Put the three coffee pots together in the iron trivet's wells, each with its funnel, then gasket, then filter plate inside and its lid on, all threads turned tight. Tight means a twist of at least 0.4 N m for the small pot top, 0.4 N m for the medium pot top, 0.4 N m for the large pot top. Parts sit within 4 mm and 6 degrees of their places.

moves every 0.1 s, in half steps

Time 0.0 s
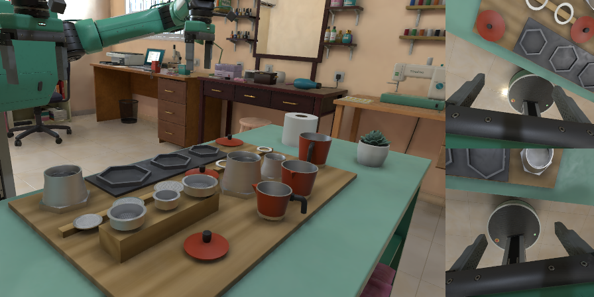C518 R403525426499600501463500407110e362481344 L484518498500600500463500407110e450476584

R497498501 L497498501
B502500496
B507500484
B513499468
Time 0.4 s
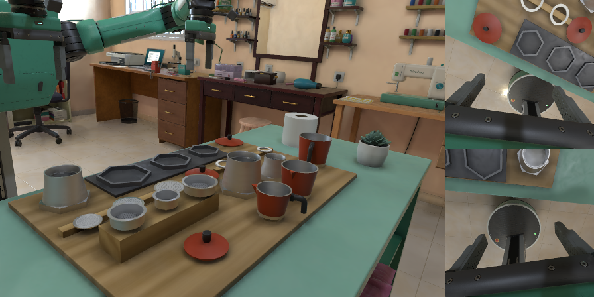C518 R402525423499600500460500408110e360481343 L485517493500600500460500408110e453476581

B519499454
B524498443
B528498434
B529498429
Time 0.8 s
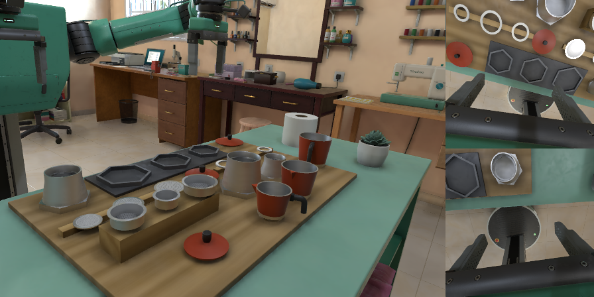C518 R398525405499600501445500417110e344481334 L493518458500600500444500417110e474476554

B529498429
B528497432
B525498439
B520499450
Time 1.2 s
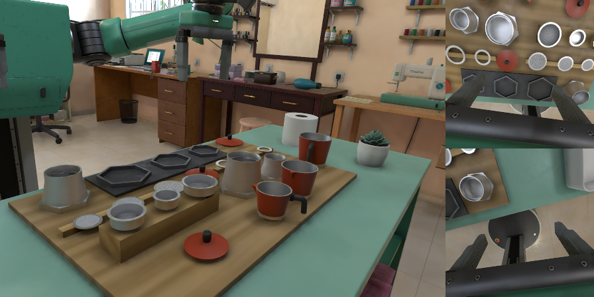C518 R390525386499600501430500429110e322481328 L492518421500600501429500429110e493476518

B515499463
B509499479
hold
hold
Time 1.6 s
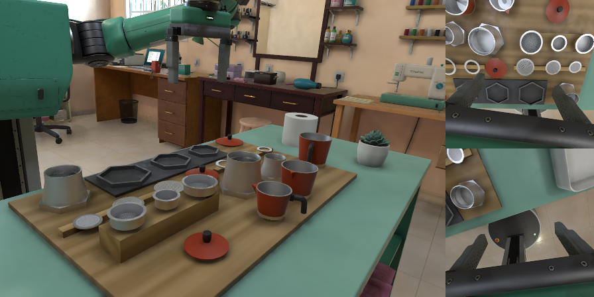C518 R386525382500600501426500433110e314481326 L491518411500600501426500433110e498476503

hold
hold
hold
hold
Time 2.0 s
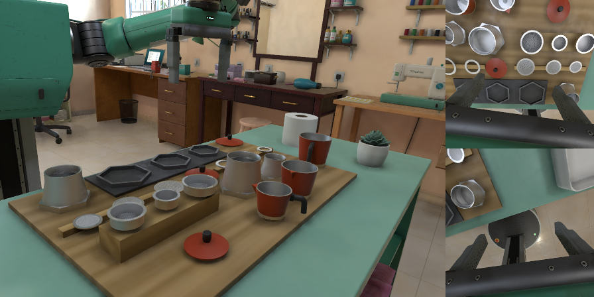C518 R387525382499600501426500433110e314481326 L491518411500600500426500433110e498476503

hold
hold
R486482497 L513494510
R472470489 L530496520
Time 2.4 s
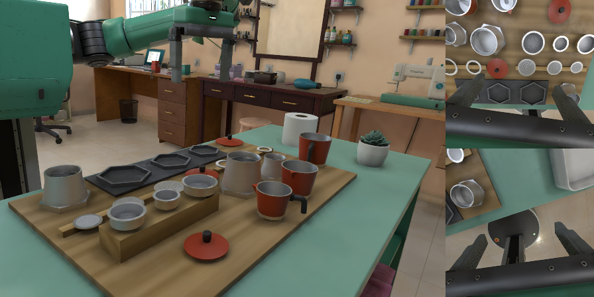C518 R385523381499600501426500432110e313481326 L493517412500600500426500433110e498476504

R447468479 L551514531
R431476472498500499500 L567536540500500500486
R439496474 L572552543
R457512483 L570564542
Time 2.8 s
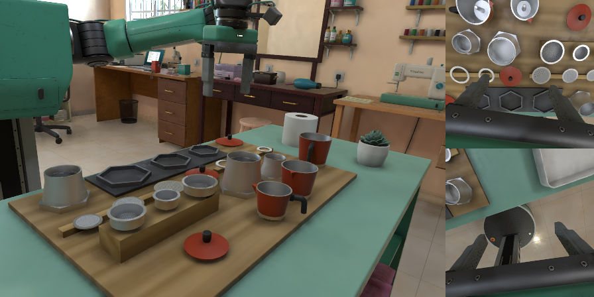C518 R373520376500600500426500432110e299482327 L507526420500600500426500433096e500481512

R479512493 L560578536e505532532
R494504499 L548588529
L530592520
L518592513
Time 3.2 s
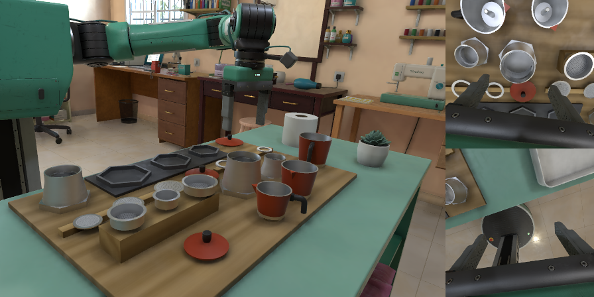C518 R372521376500600500426500432110e295484327 L517545425499600500426500433096e501489517

L508576507
L502554504
L497526501
L497506501
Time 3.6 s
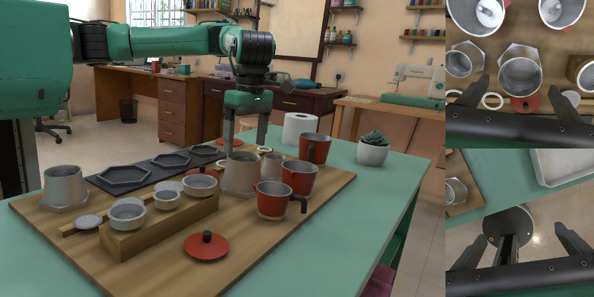C518 R372521376500600500426500432110e295484327 L517555426500600500426500433096e501494518

hold
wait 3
R497498501 L496496502
hold
R496498502 L497496501
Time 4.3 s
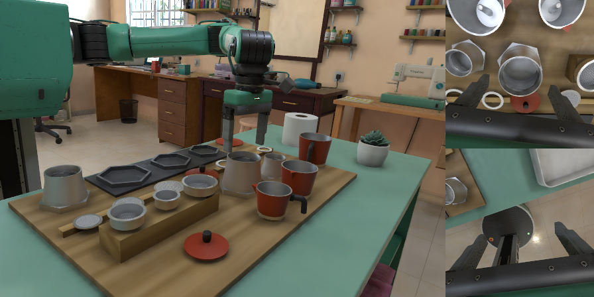C518 R372521376500600500426500432110e295484327 L517555426500600500426500433096e501494518

hold
R497498501
L497500501
L498514499
L499528497e501504489
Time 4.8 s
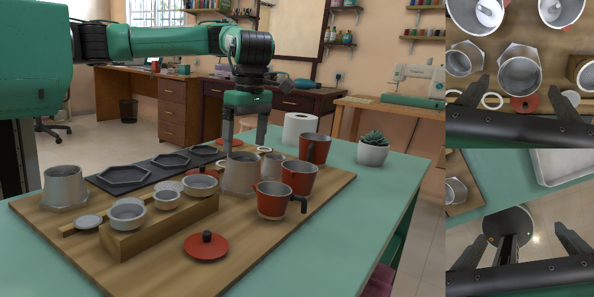C518 R371521376500600500426500432110e295484327 L517556426500600500426500433096e501494518

L500534500
L500530500
L499520502
L497508501
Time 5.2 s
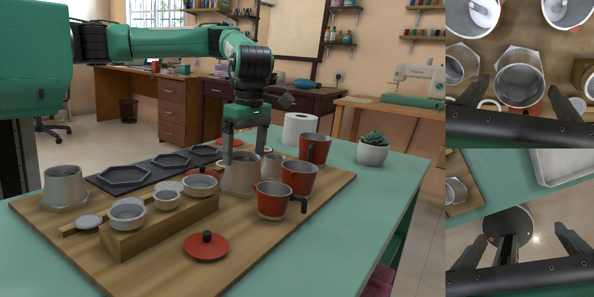C518 R372521376500600500426500432110e295484327 L517563425500600500426500433096e502496517

hold
hold
L499498502500500500475
hold
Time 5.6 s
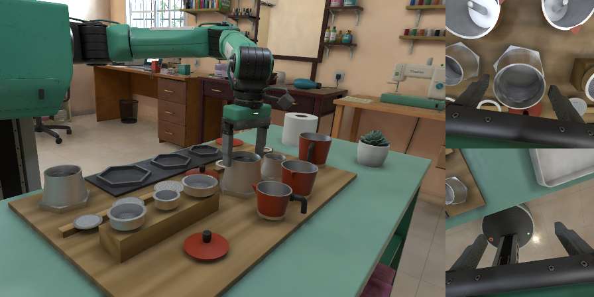C518 R371521376500600500426500432110e295484327 L517563425500600500426500433086e502496517

hold
hold
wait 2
L497488501
L497476501
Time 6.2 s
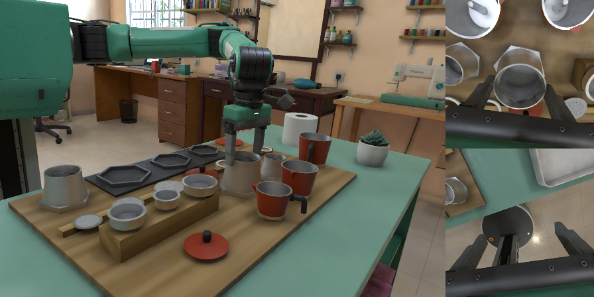C518 R372521376500600500426500432110e295484327 L517563425500600500426500433079e502496517

L490462501498504499500
L478454502498508499500
L449452501500510500500
L421456501500512500500
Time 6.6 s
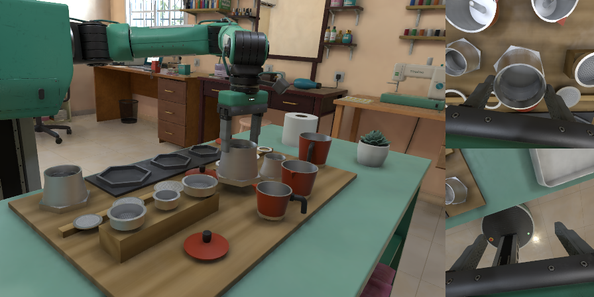C518 R372521376500600500426500432110e295484327 L513554426500600500423500437079e501493519

L402468502500512500500
L397480504500510500500e498486499
L392490503500510500500e499488493
L392494503500510500500e500490484
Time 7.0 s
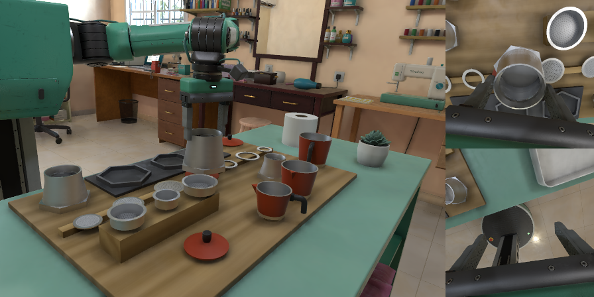C518 R371521376500600500426500432110e295484327 L491550426501600500418500443079e501491519

L392496503502512501500e502492480
L392498503501512503500e501492473
L392498503499510502500
L392496503500510500500
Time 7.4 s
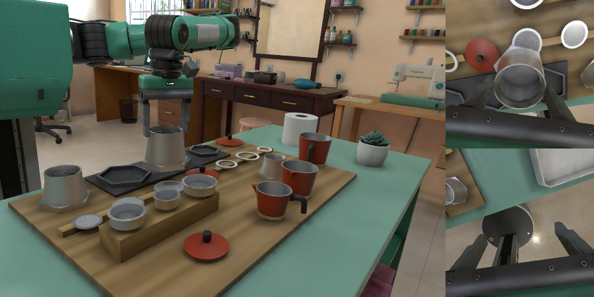C518 R371521376500600500426500432110e295484327 L469550427500600500413500450079e501489515

L395498503500510500500
L402504502500512500500
L427514502499512502500
L454520504499510502500e497502469
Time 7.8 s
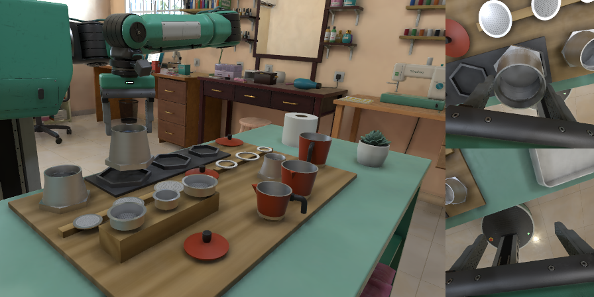C518 R371521375500600500426500432110e295484327 L449552427500600500410500457079e501488505

L479514504
L492502502500502500500
hold
hold
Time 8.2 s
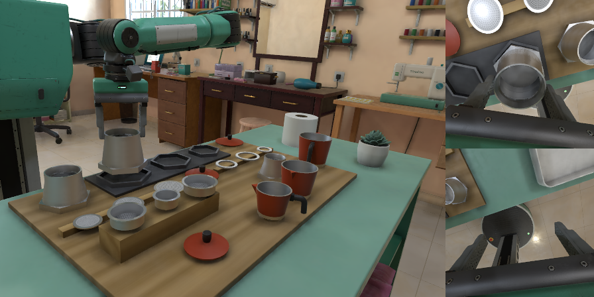C518 R371521376500600500426500432110e295484327 L447554428500600500409500459079e501488503

hold
hold
hold
L502498501
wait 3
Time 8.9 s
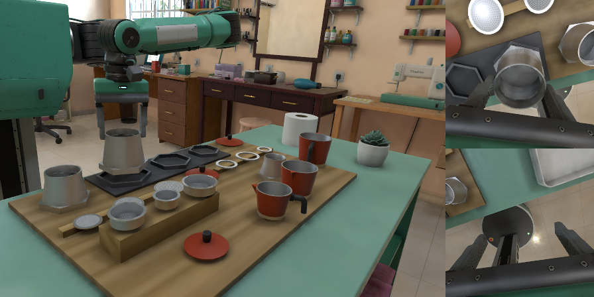C518 R371521375500600500426500432110e295484327 L447554428500600500409500459079e501488503

L497510505
L498522508500502500500
L499524506
L498518503
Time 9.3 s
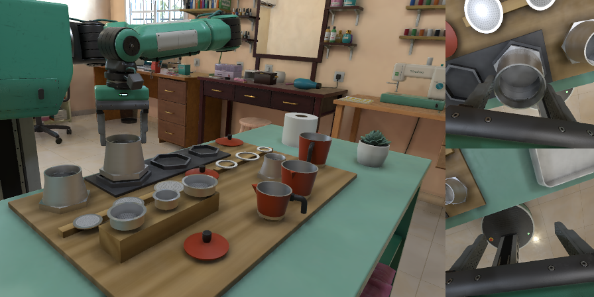C518 R371521376500600500426500432110e295484327 L447558429500600500408500460079e501490503

L497516501
L497514501
L499510502
L499504502500500500513
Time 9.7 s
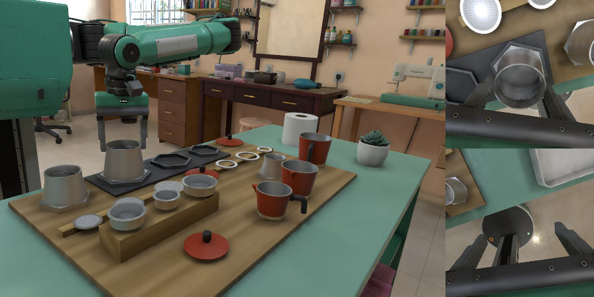C518 R371521375500600500426500432110e295484327 L447561428500600500408500460079e501492503

L499500502
hold
hold
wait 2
L499480502
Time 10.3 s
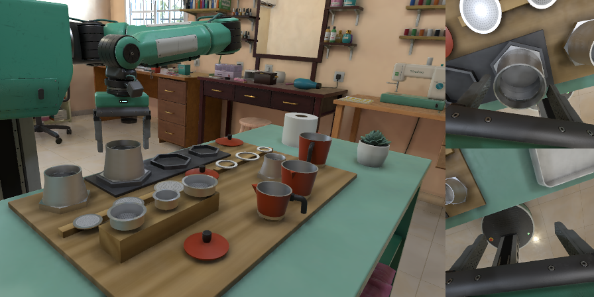C518 R371521375500600500426500432110e295484327 L447561428500600500408500460092e501492503

L497464498
L487460486
L477468468500500500492e494476458
L463482447e490482428
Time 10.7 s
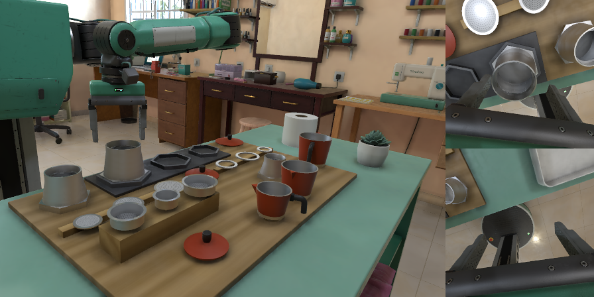C518 R371521376500600500426500432110e295484327 L445554425500600500408500460084e501488499

L453494429e484488403
L448500422e477494395
L446502421e472494399
Re501494503 L448506425
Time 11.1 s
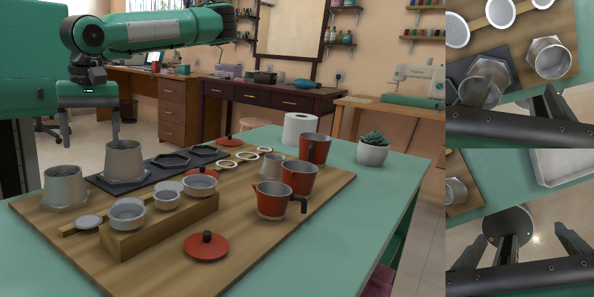C518 R371521375500600500426500432110e295484327 L434554409500600501408500460084e496486478

L453510432
L465518452
L479522472
L491514488
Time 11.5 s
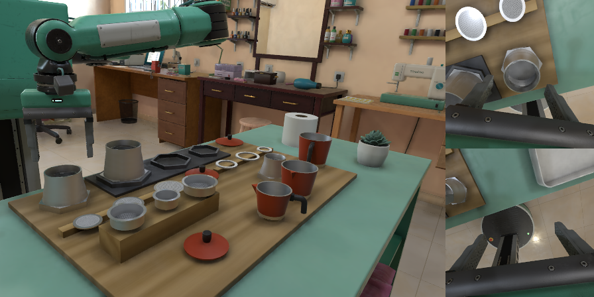C518 R371521375500600500426500432110e295483327 L426558398500600501408500460084e490487464

hold
hold
hold
hold
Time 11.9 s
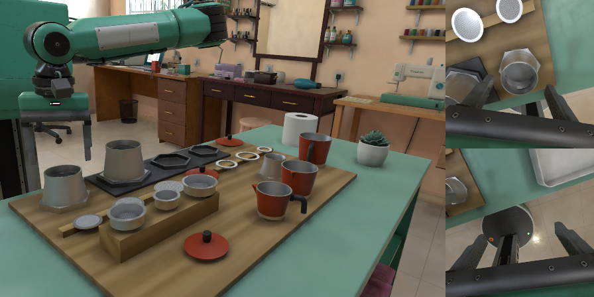C518 R371521375500600500426500432110e295483327 L426558397500600500408500460084e490488463

L501514503
L502528505
L502536505
L500532504
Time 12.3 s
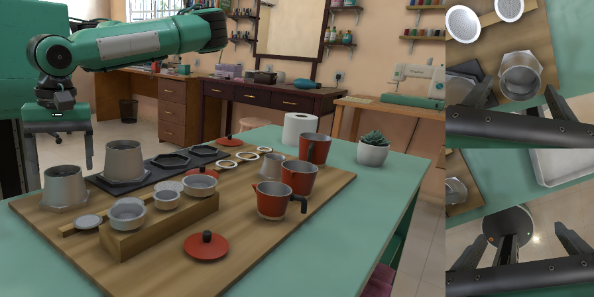C518 R371521375500600500426500432110e295483327 L426564398500600500408500460084e491491463

L499520502
L499508502
hold
hold
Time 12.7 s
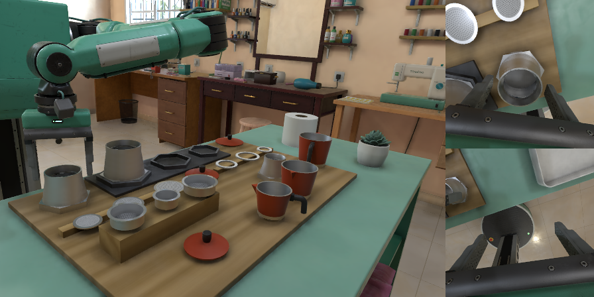C518 R371521375500600500426500432110e295483327 L426566397500600500408500460084e491493462

L501498503500500500476
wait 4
L499498502500500500492
hold
hold
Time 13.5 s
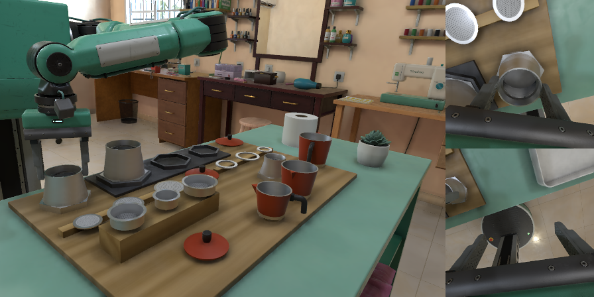C518 R371521375500600500426500432110e295483327 L426566397500600500408500460067e491493462

L499488502
L499476502498498499500
L500460504498492499500
L502444505500486500500
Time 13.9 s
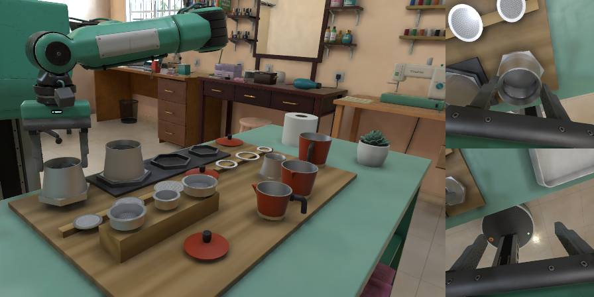C518 R371521375500600500426500432110e295483327 L426561398500600500410500457067e491490463

L506422510500484500500
L511406520500482500500e503446531
L526408540500482500500
L538422558500482500500
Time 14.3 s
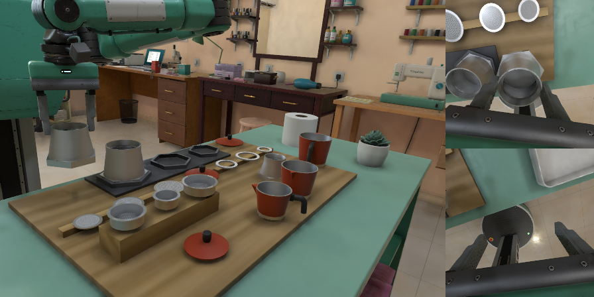C518 R371521375500600500426500432110e295483327 L430543403500600500416500445067e492480470

L552450575500482500500
L561474587500482500500
L565488592502482501500e526506616
L565490592502482501500e520508622
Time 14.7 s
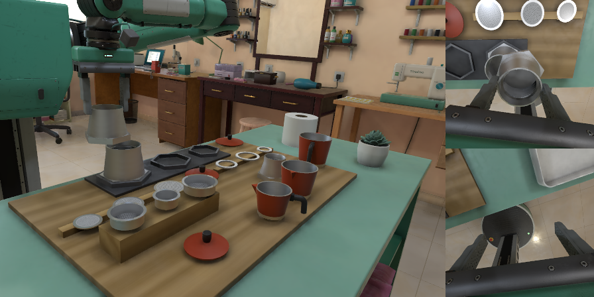C518 R371521375500600500426500432110e295483327 L443537421500600500424500435067e498479493

L563490591500482500500e512514622
L563492591500482500500e505522625
L563500591500482500500e497528623
L562508590501482498500e492536620
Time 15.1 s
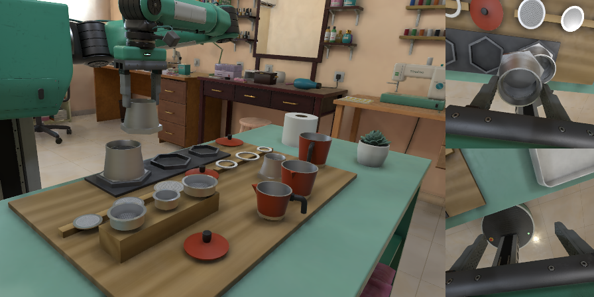C518 R371521376500600500426500432110e295483327 L457537440500600499434499425067e499483520

L561524587501482498500e483538615
L558540581502482501500
L546560565502482501500
L532576548501482498500
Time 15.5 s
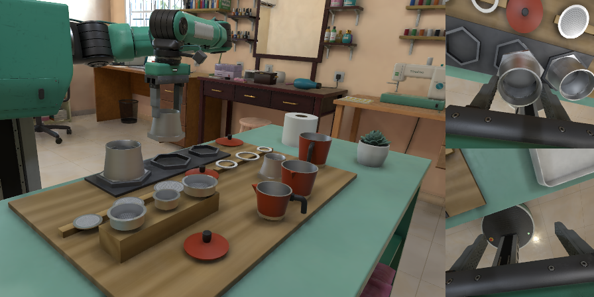C518 R371521376500600500426500432110e295483327 L469547455499600500445500417067e495493543

L516570528501482498500
L505552512500484500500
L501526503500490500500
hold
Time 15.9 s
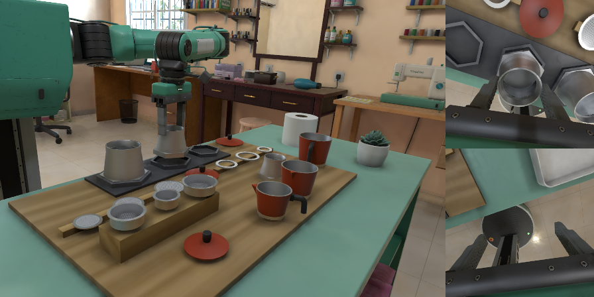C518 R372521376500600500426500432110e295483327 L470557458500600500453500412067e494498548

L497496501
hold
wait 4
L498498499
hold
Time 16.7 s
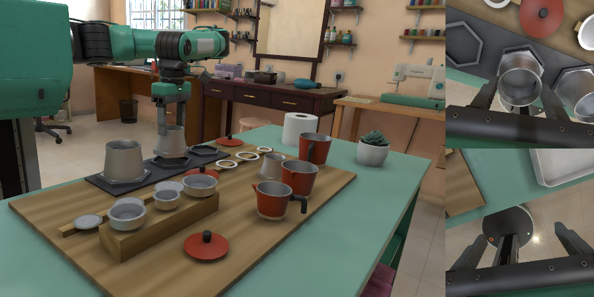C518 R371521376500600500426500432110e295483327 L470557458500600500453500412067e494498548

hold
L497496501
hold
L497498501
L497510501
L500520500
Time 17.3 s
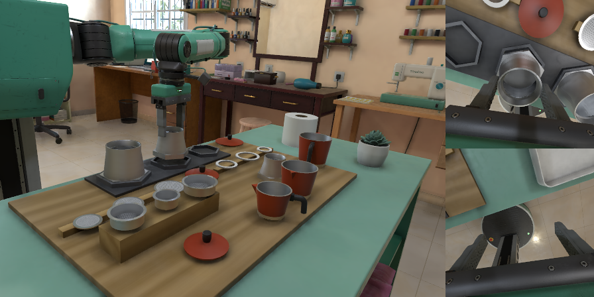C518 R371521376500600500426500432110e295483327 L470559458500600500453500412067e494498548

L500522500
L499518502
L497516501
L497514501
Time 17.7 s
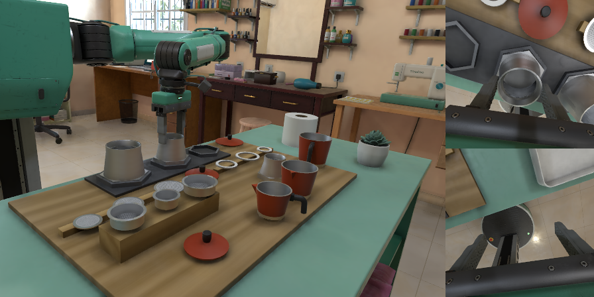C518 R371521376500600500426500432110e295483327 L470563457500600500453500412067e494499547

L497510501
L499504502500500500513
hold
hold
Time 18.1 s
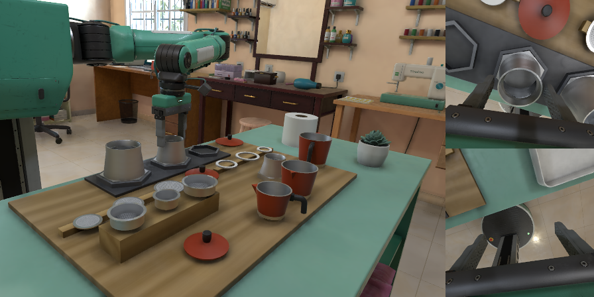C518 R371521376500600500426500432110e295483327 L470564458500600500453500412080e494500547

L497498501
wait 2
L497482501
L502464501e499486502
L522460498e498486503
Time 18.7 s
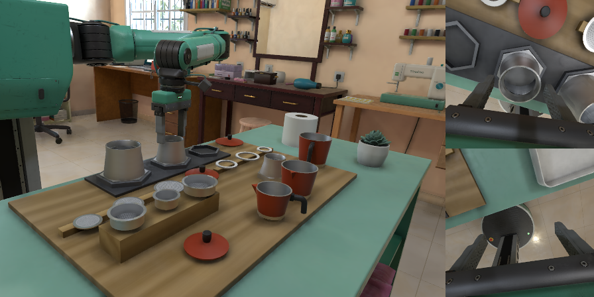C518 R372521376500600500426500432110e295483327 L471561458500600500453500412080e494499548

L547468494e498490503
L578482489
L600492486500500500492
L610498484
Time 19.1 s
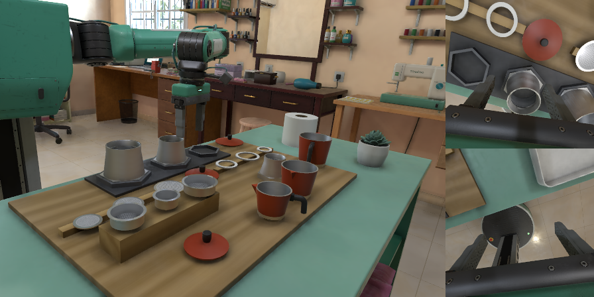C518 R371521376500600500426500432110e295483327 L486557455499600500453500412072e494498548

L610498484
L610500484499500497500
L610500484e512490467
L610500484
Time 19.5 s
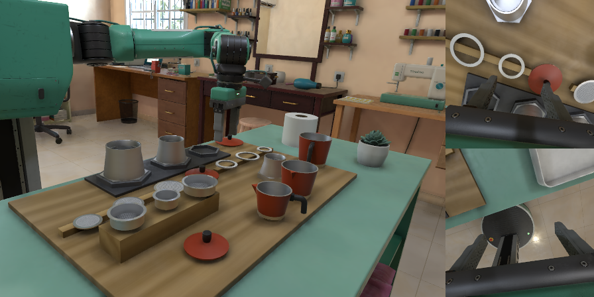C518 R372521376500600500426500432110e295483327 L510557452499600500453500412072e495497544

L610500484
L609504486
L602506487
L578514489
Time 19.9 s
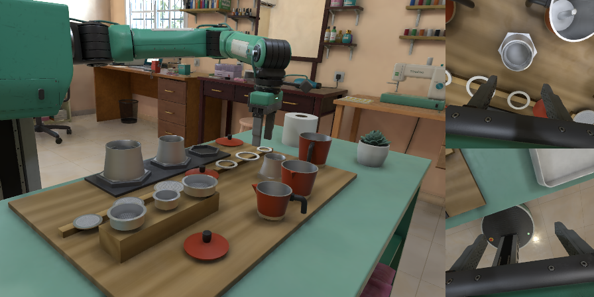C518 R372521376500600500426500432110e295483327 L533558448499600500453499412072e498497535

L548520493
L521516496
hold
hold
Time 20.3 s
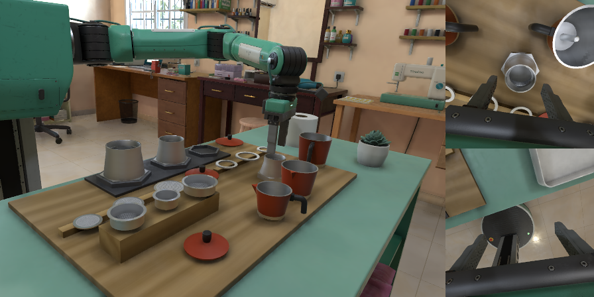C518 R372521376500600500426500432110e295483327 L540561447499600500453500412072e499498531

hold
hold
L498514499
L498528499
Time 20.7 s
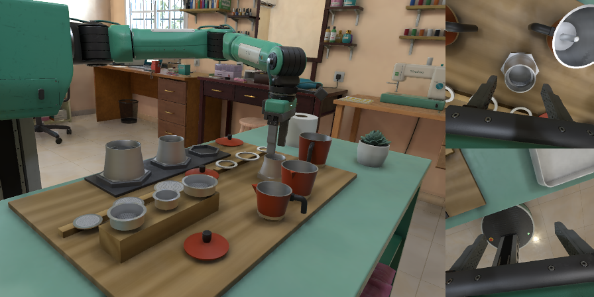C518 R371521376500600500426500432110e295483327 L540562447500600500453500412072e499498531

L498534499
L498530499
L497520501
L497508501
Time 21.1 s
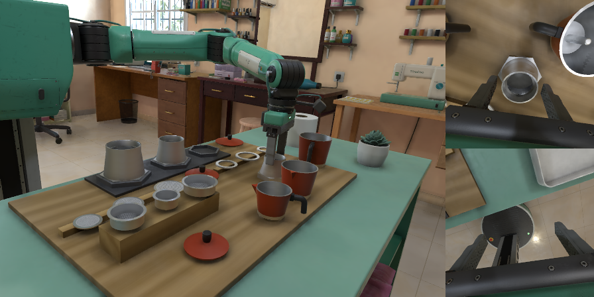C518 R372521376500600500426500432110e295483327 L540569447500600500453500412072e500500530

hold
hold
L497496501500500500476
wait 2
L497498501
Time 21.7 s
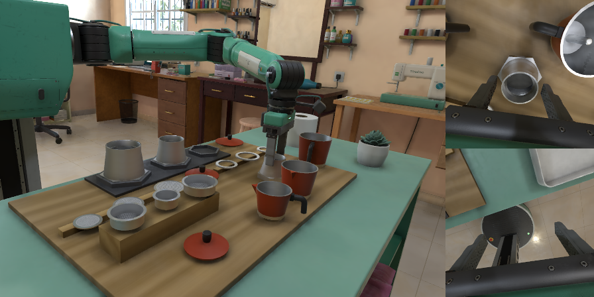C518 R372521376500600500426500432110e295483327 L540569447500600500453500412072e500500530

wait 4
L497498501500500500492
hold
hold
L497488501
L496478502
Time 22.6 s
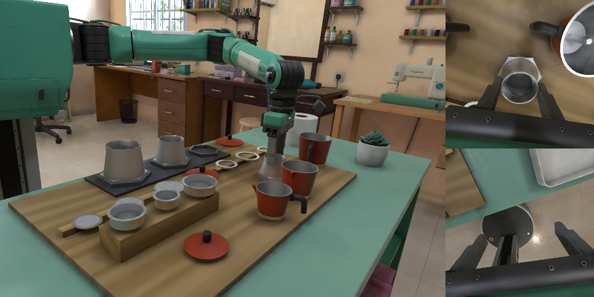C518 R372521376500600500426500432110e295483327 L540569447500600500453500412056e500500530

L486468508500498500500e497488510
L473466519500494500500e492486526
L451470537500492500500e486492549
L432476551500492500500e479496566
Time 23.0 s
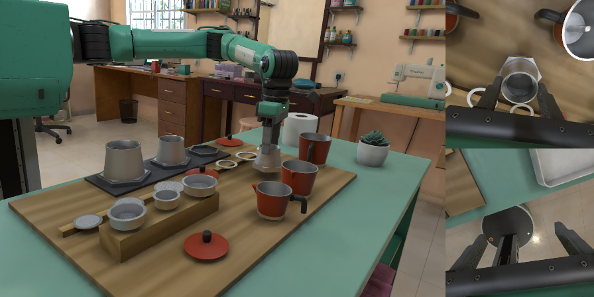C518 R372521376500600500426500432110e295483327 L534563451500600500456500410056e498498537

L420482560500492500500
L414484562500490500500
L414484562502492501500
L416486563501492503500
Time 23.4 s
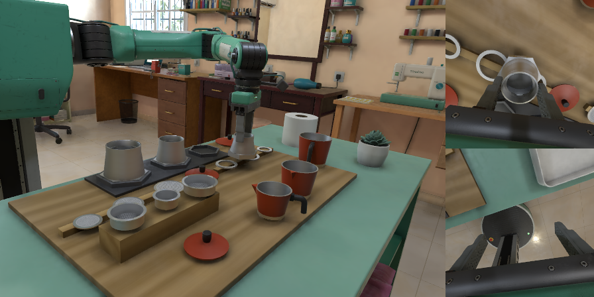C518 R371521376500600500426500432110e295483327 L517560464501600500461500408056e491500554

L416486563499492502500
L416486563500492500500
L417488561502492501500
L423494555502492501500
